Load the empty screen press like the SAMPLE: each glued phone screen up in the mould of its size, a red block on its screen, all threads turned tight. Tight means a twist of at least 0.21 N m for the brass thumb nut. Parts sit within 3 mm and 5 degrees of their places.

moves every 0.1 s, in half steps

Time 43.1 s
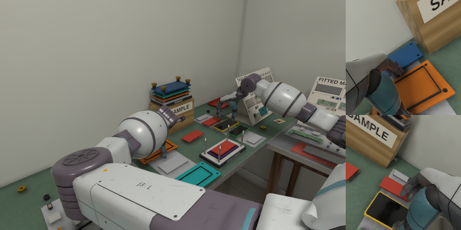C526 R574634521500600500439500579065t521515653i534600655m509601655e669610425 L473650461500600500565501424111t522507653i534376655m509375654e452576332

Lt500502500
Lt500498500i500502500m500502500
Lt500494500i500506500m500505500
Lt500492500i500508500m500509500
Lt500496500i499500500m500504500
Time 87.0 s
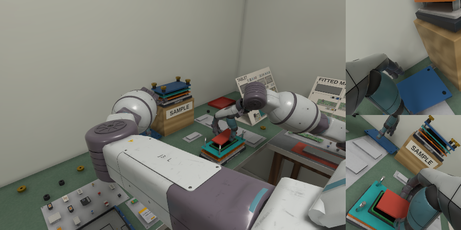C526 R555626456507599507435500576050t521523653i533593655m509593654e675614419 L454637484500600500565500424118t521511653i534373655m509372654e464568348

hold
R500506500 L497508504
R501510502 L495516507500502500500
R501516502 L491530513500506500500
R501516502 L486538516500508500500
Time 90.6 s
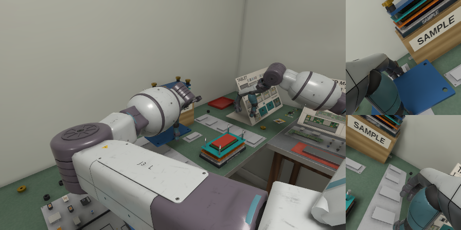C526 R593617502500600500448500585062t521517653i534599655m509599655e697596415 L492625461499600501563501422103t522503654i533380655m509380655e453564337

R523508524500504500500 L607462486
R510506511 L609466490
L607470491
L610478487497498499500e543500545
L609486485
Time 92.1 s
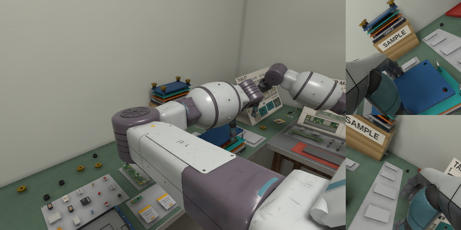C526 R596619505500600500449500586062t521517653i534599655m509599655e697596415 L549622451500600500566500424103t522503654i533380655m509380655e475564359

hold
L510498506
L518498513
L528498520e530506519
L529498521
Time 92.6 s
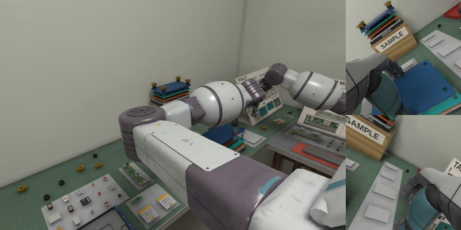C526 R596619505501600500449500586062t521517653i534599655m509599655e697596415 L552622453500600500566500424103t522503654i533380655m509380655e479565361

L524500517
L512504510
L504506504
L500508500
L500508500
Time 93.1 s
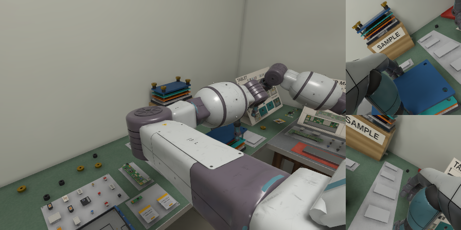C526 R596619505500600500449500586062t521517653i534599655m509599655e697596415 L556625456500600500566500424103t522503654i533380655m509380655e483566363

L500508500
L500510500
L499514498
L499524498
L500530500
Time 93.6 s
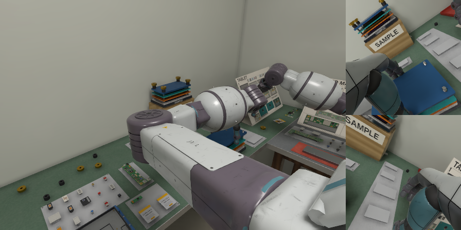C526 R596619505500600500449500586062t521517653i534599655m509599655e697596415 L556630456500600500565500424103t522503654i533380655m509380655e483568363

L500526500
L500516500
L500506500
hold
hold
hold
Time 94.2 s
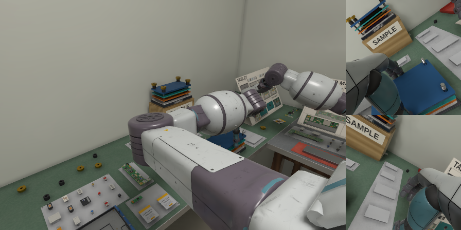C526 R596619505500600500449500586062t521517653i534599655m509599655e697596415 L556633456500600500565500424103t522503654i533380655m509380655e483570363

R494500510t500505500i500496500m500496500 L502502499t500492501i500504501m499504500
R487500522500502500500t500508500i500493500m500493500 L501500497500498500500t501500500i500500501m500501500
R474506542500504500500t500511500i500490500m500490500 L500500500t500501500i500499500m500499500
R464514561501506502500t500510500i500494500m500494500 L500498500
R452522578501510502500t500503500i500494500m500494500 L500492500t500501500
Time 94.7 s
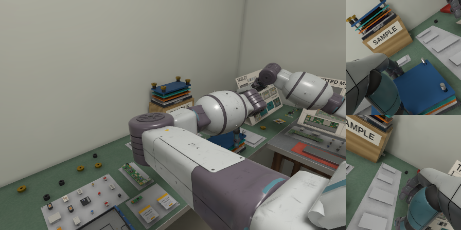C526 R592620513500600499451501587042t521527653i534590655m509590655e689599420 L556633456500600500566500425107t521505654i534378655m509378654e483570363

R443526587502510499500t500502500i500495500m500495500 L500480500i500499500m500499500
R436528591502510499500t501500500i500498500m500499500 L499466498t500504499i500496500m500496500
R436528591503510501500t501507499i499496499m500497499 L496456496t500503500m500496500e493482499
R436526591504512500500t500502500i500499500m500499500 L484458486t500503500i500497500m500496500e479484490
R439524591504512500500t500503499i500497499m500497499 L470464477t500502500m500498500e469486482
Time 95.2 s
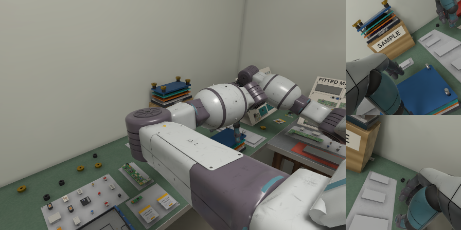C526 R576627537500600498460501592032t522532653i533584654m509585654e660605431 L555625454500600500566500425115t521509653i534373655m509374655e481567362

R440524593504510500500t499498500i500501500m500501500 L463464472500502500500
R441524597504510500500m500501500 L462464470
R444524598504510498500 L472476476t500501500
R451526599504510498500 L482490482
R460528590504508500500 L491498491
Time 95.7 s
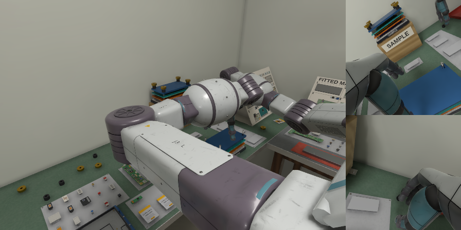C526 R561633562500600498468502595034t521531653i533585654m509585654e627596441 L547618448500600501566500424118t521511653i534373655m509373655e472563357

R466528575506508499500
R479522551506506499500
R488516529
R497510513
hold
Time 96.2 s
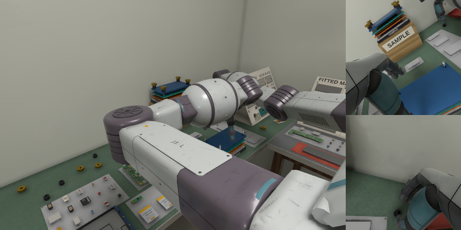C526 R556638574500600499472501596034t521531653i533585654m509585654e609584444 L546618447500600500566500425118t521511653i534373655m509373655e472563356

hold
R501502502
hold
hold
R503510501 L489496501t500497501i500501500m500502500
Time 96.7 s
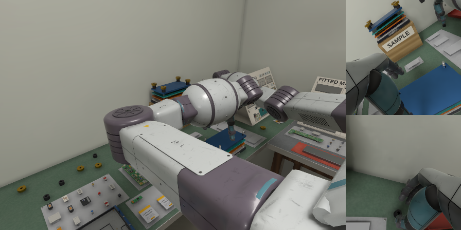C526 R556638574500600500472500596034t521531653i533585654m509585654e609585444 L546618448500600500566500424118t521511653i534373655m509373655e472563356

R505520502500502500500 L476494501t500493501i500504500m500505500
R503528501 L454492503t500490501i500507500m500508500
R501530502 L432496503t500489500i500509500m500510500
R501528502 L408500504500502500500t500491499i500510500m500510500
R502522499 L396508503t500491499i500510500m500511500
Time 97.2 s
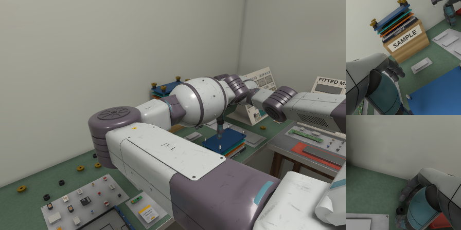C526 R557645575500600500473500596034t521531653i533585654m509585654e607585444 L535617448500600500565500424095t522499654i534383655m509383654e464561350

R499512498 L393514505t500491500i500510500m500511500e448508446
L393518505500502500500t500490500i500510500m500511500e452512446
L391520506t500490500i500510500m500510500
L391520506t500490500i500511500m500510500
L393522505t500491500i500511500m500511500
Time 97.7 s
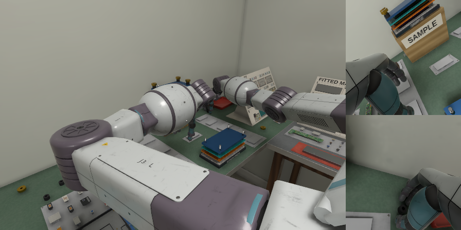C526 R557647574500600500473500596034t521531653i533585654m509585654e607585443 L504621450500600500564500423060t522482653i533401655m509402655e452563336

L393522505t500491500i500511500m500511500
L393522505500502500500t500491500i500506500m500505500
L393522505t500492500i500506500m500505500
L391522506t500497500m500504500
Ri501500500 L393522505t500501500i500502500m500501500
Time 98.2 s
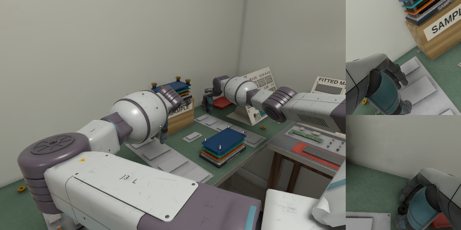C526 R557647574500600500473500596034t521531653i533585654m509585654e607585443 L475627451500600499563499422036t522470653i533414655m509413655e444564325

L393520505502502499500t500496499i500504499m500503499
L392520503t500499500i500501500m500501500
L393518505t500497500i500502500m500502500
Rt501504500i499499500m500498500 L391518506t500501500i500499500m500499500
Rt501508499i499497500m500496499 L392516508503502501500
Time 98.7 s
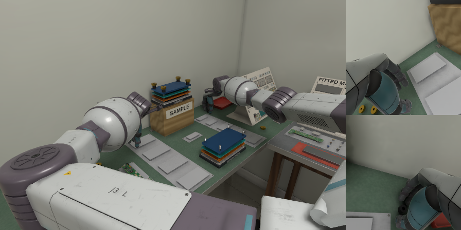C526 R557647574500600500473500596033t521531653i534585654m509585654e607585443 L447632452500600499562499422032t522469653i533416655m509415654e441565318

Rt500500501i500501500m500500501 L393516505t500501500
Rm500502500 L393514505
L391514506
Rt500497500m500501500 L391516506500502500500
Rt500497500 L395518506
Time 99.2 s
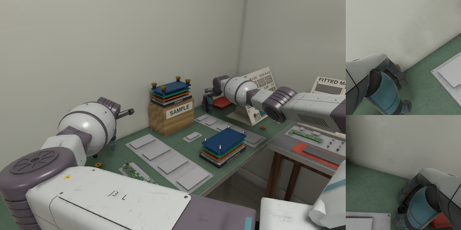C526 R557647574500600500473500596033t521532653i534586654m509585654e607585443 L418637454501600499561499421034t521470653i534415654m509414654e441567318

L409520506
L424520505
Rt500498500 L448516504
L470512504
hold
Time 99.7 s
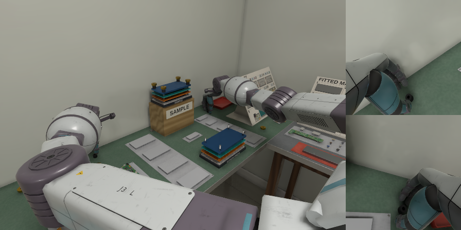C526 R557647574500600500473500596035t521531653i534586654m509586655e607585443 L400641454501600499561499421034t521470653i534415654m509414654e444569324

L498502501501500502500
hold
L500502500
hold
hold
